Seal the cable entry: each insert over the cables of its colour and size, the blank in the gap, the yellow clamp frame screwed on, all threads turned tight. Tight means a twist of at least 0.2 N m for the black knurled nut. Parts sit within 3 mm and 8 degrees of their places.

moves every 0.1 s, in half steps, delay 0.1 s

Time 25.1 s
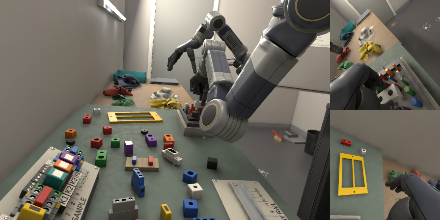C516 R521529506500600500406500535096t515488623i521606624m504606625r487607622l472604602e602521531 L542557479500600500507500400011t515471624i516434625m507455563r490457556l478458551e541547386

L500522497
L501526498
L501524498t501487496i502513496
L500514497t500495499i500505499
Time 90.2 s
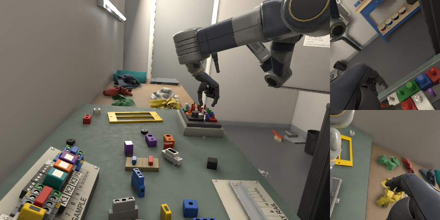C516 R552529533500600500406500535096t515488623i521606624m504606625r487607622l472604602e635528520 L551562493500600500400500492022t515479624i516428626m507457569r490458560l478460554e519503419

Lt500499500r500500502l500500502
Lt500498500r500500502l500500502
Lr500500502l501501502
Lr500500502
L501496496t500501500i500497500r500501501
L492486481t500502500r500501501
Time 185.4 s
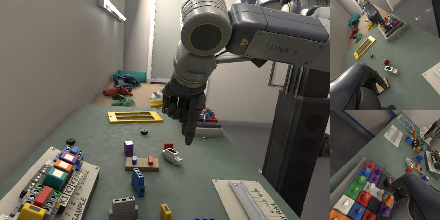C516 R534565486500600500504500400020t515523624i517570626m506545563r490543556l478541551e560498582 L515547363500600500506500400022t515479624i515428626m506457574r490460566l479461560e588503335

R504496501t503494500i500506500m500499502r500499502l500499501
R500476500t503484499i500516499m500499506r500497503l500499503
R489458502500498500500t503473498i499526498r500498506l501498504
R454468501500494500500t501472498i499524498m500500506r500499505l501499505
R420492500500490500500t498487500i499511500m500500506l500499503e447500480
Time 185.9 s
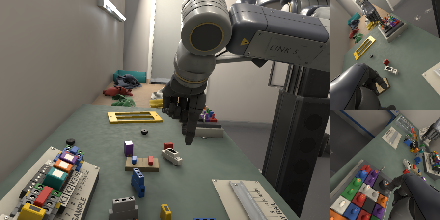C516 R530559486500600500507500400055t518499623i516595624m506543569r490541561l479539555e557496581 L515547363500600500506500400022t515479624i515428626m506457574r490460566l479461560e588503335

R406508499498488499500t497499501i499501501r500500502l500500502e440512470
R403516500498488499500r500500502l500500502e444518468
R407520501499488502500r500500502e446520465
R409522502499488502500r500500502e447520460
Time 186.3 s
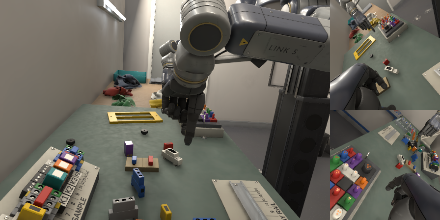C516 R511561486501600499515499401057t515497624i515596625m506543574r490541564l478539557e547498576 L515547363500600500506500400022t515479624i515428626m506457574r490460566l479461560e588503335

R409522502499488502500t500501500r500500502l501500502e446520455
R407524501499490502500e444520448
R407526501499490502500e444514445
R412524501500488500500
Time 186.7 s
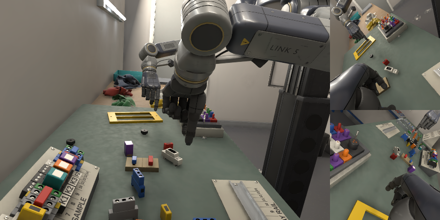C516 R488567486501600498524498403056t515498624i515596625m506543574r490541566l479539559e532503564 L515547363500600500506500400022t515479624i515428626m506457574r490460566l479461560e588503335

R426518502500490500500
R446514502499494502500
R472506501
R493502502
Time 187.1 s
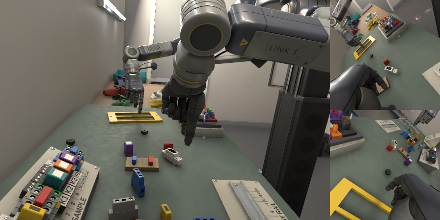C516 R475571486501600498530497405056t515498624i515596625m506543574r490541566l479539560e525505555 L515547363500600500506500400022t515479624i515428626m506457574r490460566l479461560e588503335

hold
hold
hold
hold
R502516501t500504501i500496501
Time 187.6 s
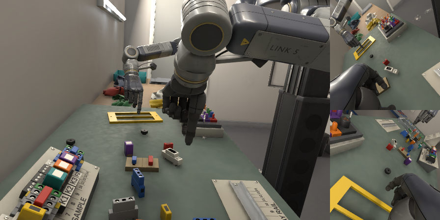C516 R475571486501600498530498404056t515498624i515596625m506543574r490541566l479539560e525505555 L515547363500600500506500400022t515479624i515428626m506457574r490460566l479461560e588503335

R502532501t500512501i500488501m500500498r500500498l500500498
R503536502t500505501i500494501m499500500r500500499l500500499e497514488
R503532502t500513500i500488500m500500498r500500498l500500498e496508489
R502528501t500494499i500507499m500500502r500500501l500500501
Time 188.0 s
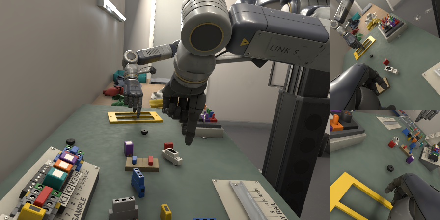C516 R475577486501600498530498404044t515506625i515587626m506543573r490541565l479539558e525508553 L515547363500600500506500400022t515479624i515428626m506457574r490460566l479461560e588503335

R502524501t500493499
R503516502t500490499
hold
hold
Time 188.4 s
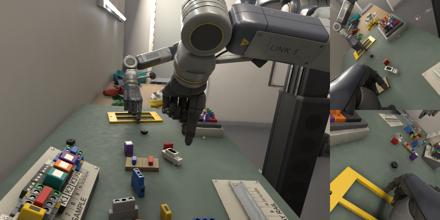C516 R475581486501600498529498404052t515501625i515593625m506543575r490541566l479539559e525509552 L515547363500600500506500400022t515479624i515428626m506457574r490460566l479461560e588503335

Rt500503500i500496500
Rt500504500i500495500
Rt500505500
R502500501t500505500i500495500
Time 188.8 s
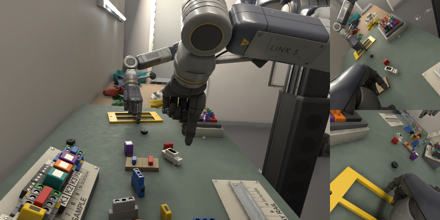C516 R475581486501600498529498404050t515501624i515590625m506543575r490541566l479539559e525509552 L515547363500600500506500400022t515479624i515428626m506457574r490460566l479461560e588503335

Rt500505500i500495500
Rt500506500i500495500
Ri500501500
Rt500506500
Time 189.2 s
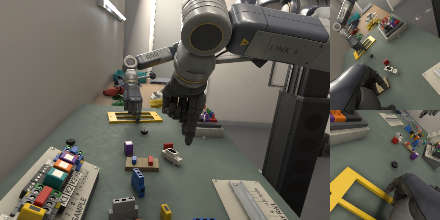C516 R475581486501600498529498404045t515504624i515585625m506543575r490541566l479539559e525509552 L515547363500600500506500400022t515479624i515428626m506457574r490460566l479461560e588503335

Ri500495500m500500499
Rt501516500i501483499m500500497r500500498l500500498
Rt501525498i502474497r500500497
Rt501529497i502474496m500500497l501500497
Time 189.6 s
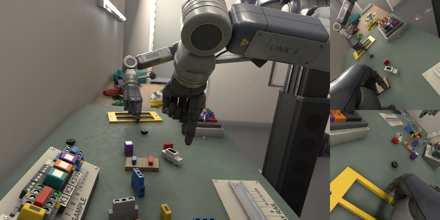C516 R475581486500600498529498404043t515506624i515583625m506544573r490541565l479539558e525509552 L515547363500600500506500400022t515479624i515428626m506457574r490460566l479461560e588503335

Rt502530496i502474495m500500497r500500497
Rm500500497r500500497l501501498
Rm500500497l501501498
Rm500500497r500500497l500500498
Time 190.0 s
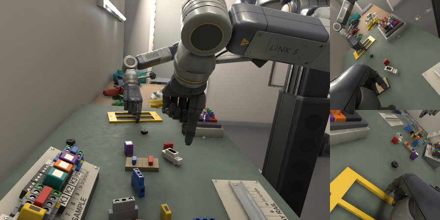C516 R475581486500600499529498404042t515506624i515583625m506544569r490541561l479540555e525509552 L515547363500600500506500400022t515479624i515428626m506457574r490460566l479461560e588503335

Rm500500497l500500498
hold
Ri503474496m500500497r500501497l500501498
hold
R503496500
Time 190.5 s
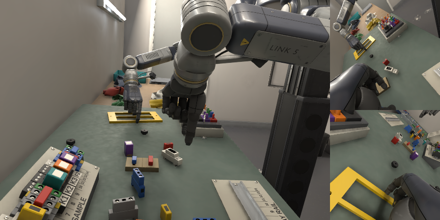C516 R475581486500600499529499404042t515506624i515583625m506544565r490541558l479540553e525509552 L515547363500600500506500400022t515479624i515428626m506457574r490460566l479461560e588503335

R503472500t501529497m500501498r499501499l500501499
R503442500
R506418502500496500500e496458519
R516410502500492500500e494454518
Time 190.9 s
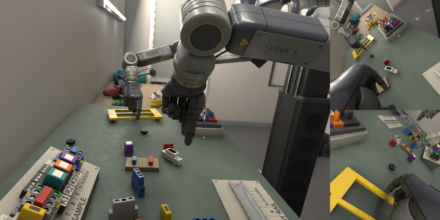C516 R475576486501600498530498404042t515507624i515583626m506544563r490542557l478541551e525507554 L515547363500600500506500400022t515479624i515428626m506457574r490460566l479461560e588503335

R537426500502480501500t502529496r500501499e500464517
R558452499502470501500e502476514
R567472498503464500500e503484510
R566484499503464500500e501490506
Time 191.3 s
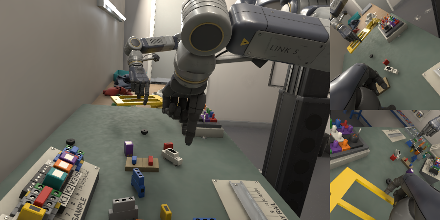C516 R483560486500600499543499410042t515507624i515583626m506545563r490543556l478542551e525499558 L515547363500600500506500400022t515479624i515428626m506457574r490460566l479461560e588503335

R567492500500464500500e500496503
R568494499500464500500e502496504
R571496498500464500500e502500501
R573498500500464500500e502500501
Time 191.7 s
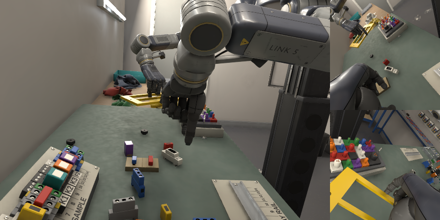C516 R499558485500600500568500427042t515507624i515583626m506545563r490543556l478542551e527498560 L515547363500600500506500400022t515479624i515428626m506457574r490460566l479461560e588503335

R573498500500464500500e500498500
R573498500501464498500e497498498
R573498500501464498500e497500498
R571498498500464500500e495500494
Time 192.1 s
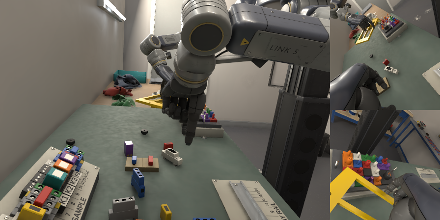C516 R515558484500600500586500449042t515507624i515583626m506545563r490543556l478542551e527497560 L515547363500600500506500400022t515479624i515428626m506457574r490460566l479461560e588503335

R573498500498462499500e493498492
R573498500498464499500e491500488
R571496498500464500500e488500486
R571498498500464500500e484498481
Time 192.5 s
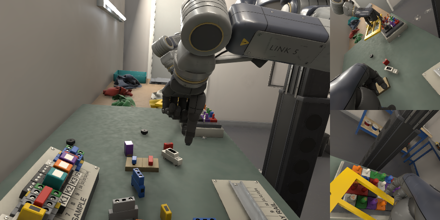C516 R530558484500600500597500474042t515507624i515583626m506545563r490543556l478542551e525497558 L515547363500600500506500400022t515479624i515428626m506457574r490460566l479461560e588503335

R563498500500464500500
R557498500500466500500
R554502501500472497500
R550504500501480496500
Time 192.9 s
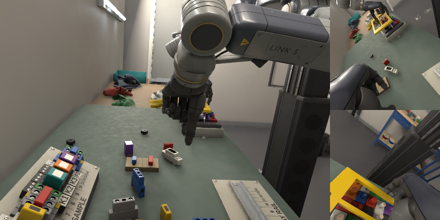C516 R544558483500600500600500501042t515507624i515583626m506545563r490543556l478542551e522498554 L515547363500600500506500400022t515479624i515428626m506457574r490460566l479461560e588503335

R530502500501490496500
R512498501
Rt503528496
hold
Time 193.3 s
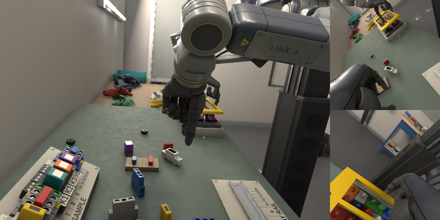C516 R549558483503600500600497507042t515507624i515583626m506545563r490543556l478542551e521499552 L515547363500600500506500400022t515479624i515428626m506457574r490460566l479461560e588503335

R502500501
R503504502499502502500
R503506502500504503500
R503508502
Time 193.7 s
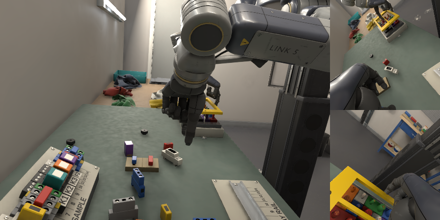C516 R549559483502600500600498506042t516507624i515583626m506545563r490543556l478542551e521500553 L515547363500600500506500400022t515479624i515428626m506457574r490460566l479461560e588503335

R502510501499502502500
R502512501
R502510501
hold
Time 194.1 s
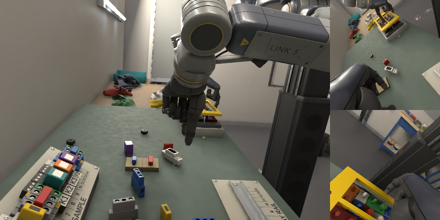C516 R549561483501600500600499505042t516507624i515583626m506545563r490543556l478542551e522500553 L515547363500600500506500400022t515479624i515428626m506457574r490460566l479461560e588503335

R500508503
hold
hold
R500492503e496488499
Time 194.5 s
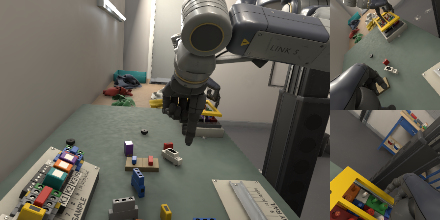C516 R549561483501600500600499505042t516507624i515583626m506545563r490543556l478542551e522500553 L515547363500600500506500400022t515479624i515428626m506457574r490460566l479461560e588503335

R500480503e496486499
R503482502
R503492502
hold
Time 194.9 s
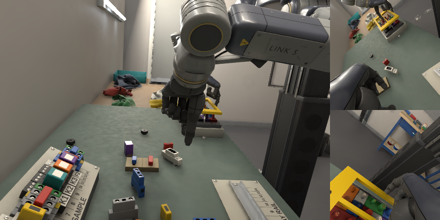C516 R549558483501600500600499505042t516507624i515583626m506545563r490543556l478542551e521499553 L515547363500600500506500400022t515479624i515428626m506457574r490460566l479461560e588503335

hold
R502502501501496498500
R503506500500494497500
R503510500
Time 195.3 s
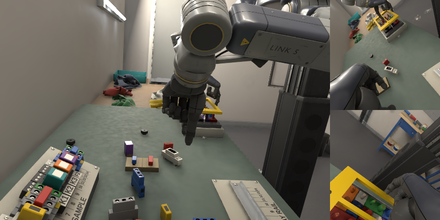C516 R549559483502600500600498506042t516507624i515583626m506545563r490543556l478542551e521499552 L515547363500600500506500400022t515479624i515428626m506457574r490460566l479461560e588503335

R502512501
R502512501
R502510501
R502506501
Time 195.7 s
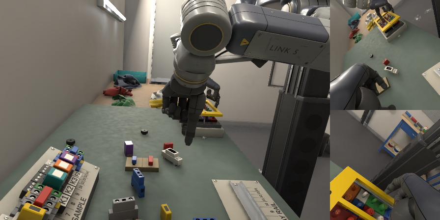C516 R549561483503600500600497508042t516507624i515583626m506545563r490543556l478542551e521500552 L515547363500600500506500400022t515479624i515428626m506457574r490460566l479461560e588503335

hold
hold
hold
R503506502t500528496
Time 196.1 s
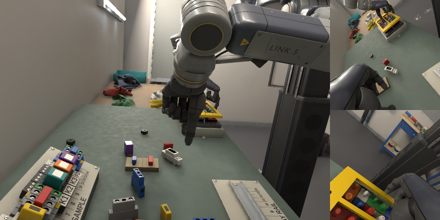C516 R549562483503600500600497508042t516507624i515583626m506545563r490543556l478542551e521501552 L515547363500600500506500400022t515479624i515428626m506457574r490460566l479461560e588503335

R503516502
R500518503
R502518501t500521498i501479497
Rt500507500i500493500
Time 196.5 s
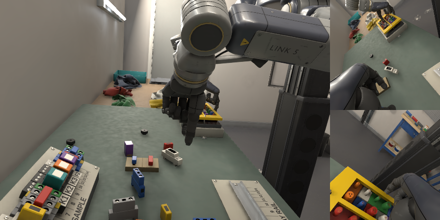C516 R549566483503600500600497508042t515507624i515583626m506545563r490543556l478542551e522503551 L515547363500600500506500400022t515479624i515428626m506457574r490460566l479461560e588503335

R502502501t500499500i500501500
Rt500498500i500502500
Rt500497500i500503500
Rt500497500i500503500
Rt500497500
